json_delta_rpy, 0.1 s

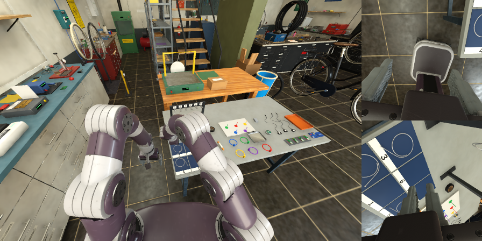R 536 3 194, 46 -27 -84, 88 3 47, 16. L 380 163 171, 0 0 -100, 0 -100 0, 94. Base. Camera 25 -1 854, 73 -2 -69, -2 -100 0

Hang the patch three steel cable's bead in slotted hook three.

{"right": {"position": {"x": -1.3, "y": 2.8, "z": -13.5}, "rotation": {"roll": -0.4, "pitch": 4.9, "yaw": 3.9}}}
